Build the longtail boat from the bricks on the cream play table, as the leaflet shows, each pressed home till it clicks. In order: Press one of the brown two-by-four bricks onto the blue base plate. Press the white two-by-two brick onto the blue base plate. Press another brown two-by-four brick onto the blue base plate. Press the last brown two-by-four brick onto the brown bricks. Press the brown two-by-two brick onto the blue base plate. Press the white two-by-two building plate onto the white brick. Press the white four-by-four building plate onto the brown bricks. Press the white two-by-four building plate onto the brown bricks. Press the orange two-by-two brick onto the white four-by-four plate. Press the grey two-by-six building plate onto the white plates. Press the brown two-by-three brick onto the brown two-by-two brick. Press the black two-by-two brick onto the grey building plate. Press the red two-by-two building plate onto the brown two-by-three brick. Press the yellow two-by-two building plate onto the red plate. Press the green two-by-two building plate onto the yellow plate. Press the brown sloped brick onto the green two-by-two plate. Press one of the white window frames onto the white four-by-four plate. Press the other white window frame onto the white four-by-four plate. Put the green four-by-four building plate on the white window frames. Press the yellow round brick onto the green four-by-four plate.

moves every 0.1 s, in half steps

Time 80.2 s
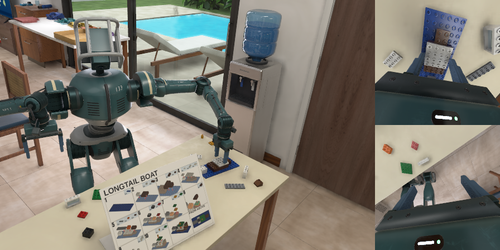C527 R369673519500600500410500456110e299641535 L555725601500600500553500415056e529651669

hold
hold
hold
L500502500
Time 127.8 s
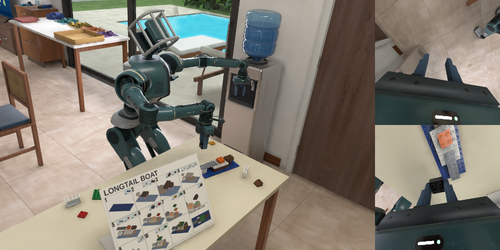C527 R531708603500600500538500407030e465649568 L603701768500600500400500490041e536654799

hold
hold
hold
R516510491500494500500
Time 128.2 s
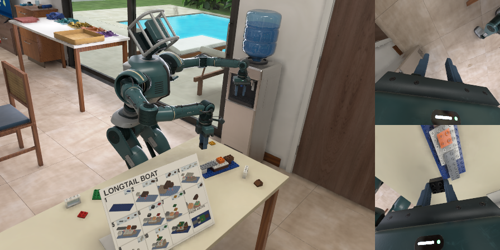C527 R531708603500600500538500408030e465649568 L603701768500600500400500490041e536654799

R535522481500488500500
R553534470500482500500
R563540466500480500500
R549542472500484500500
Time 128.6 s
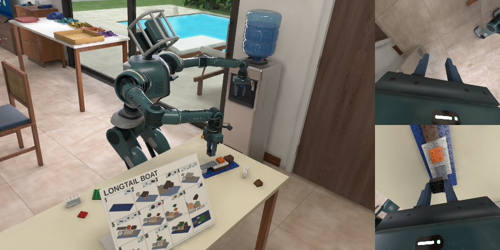C527 R542716597499600501550501413030e471652571 L603701768500600500400500490041e536654799

R530538485498490498500
R512522494
R504508498
hold
hold
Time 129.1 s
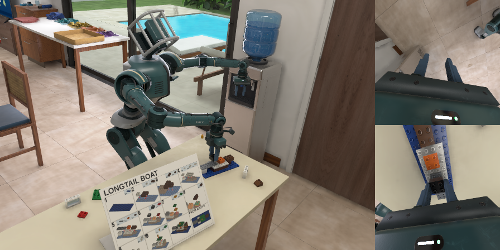C527 R545720596500600500552500415030e474655573 L603701768500600500400500490041e536654799

hold
R500510502
R500522502500498500500
R500528502
R500526502
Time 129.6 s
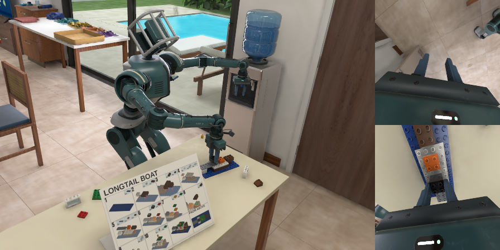C527 R545724596500600500553500415030e474657573 L603701768500600500400500490041e536654799

R500516500
hold
hold
R500500500
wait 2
R500506500
R500512500
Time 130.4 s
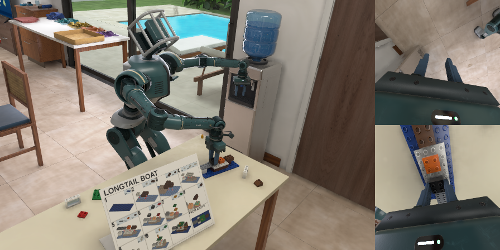C527 R545726596500600500553500415030e474658573 L603701768500600500400500490041e536654799

R500516500
R500520500e504498502
Re504500502
hold
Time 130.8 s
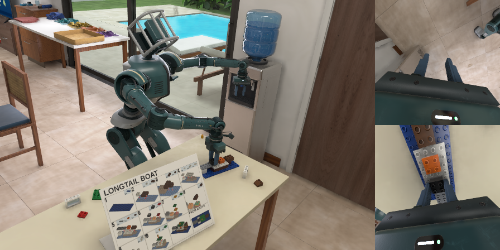C527 R545726596500600500553500415030e475657574 L603701768500600500400500490041e536654799

hold
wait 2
R500508500
R500502500500500500511
R500500500
